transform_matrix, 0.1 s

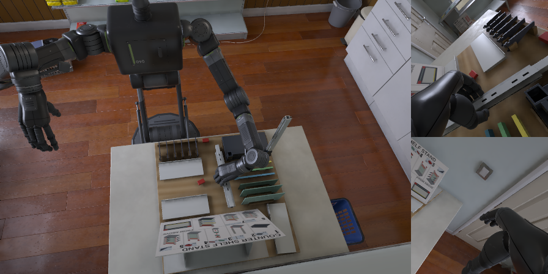R 472 -282 1278, 0 0 -100, 100 0 0, 96, tips 15 -12 123, 21 106 124, 4 106 125, -13 107 122, -28 104 102. L 540 270 865, 0 -1 -100, 0 100 -1, 27, tips 15 -25 124, 21 -67 125, 4 -67 126, -12 -67 121, -28 -65 109. Base. Camera 930 76 1981, -47 11 -88, 15 99 4
right matrix: -0.001 1.000 0.002 0.472 1.000 0.001 0.001 -0.282 0.001 0.002 -1.000 1.278; gripper: 0.096; thumb: 0.015 -0.012 0.123; index: 0.021 0.106 0.124; middle: 0.004 0.106 0.125; ring: -0.013 0.107 0.122; little: -0.028 0.104 0.102
left matrix: -1.000 0.001 0.003 0.540 0.001 1.000 -0.008 0.270 -0.003 -0.008 -1.000 0.865; gripper: 0.027; thumb: 0.015 -0.025 0.124; index: 0.021 -0.067 0.125; middle: 0.004 -0.067 0.126; ring: -0.012 -0.067 0.121; little: -0.028 -0.065 0.109
base: 0.000 0.000 0.000

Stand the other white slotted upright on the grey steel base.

right matrix: -0.001 1.000 0.004 0.472 1.000 0.001 0.000 -0.282 0.000 0.004 -1.000 1.278
left matrix: -1.000 -0.003 0.010 0.540 -0.003 1.000 -0.012 0.271 -0.010 -0.012 -1.000 0.895; gripper: 0.012; thumb: 0.016 -0.044 0.119; index: 0.021 -0.057 0.123; middle: 0.004 -0.062 0.124; ring: -0.012 -0.066 0.121
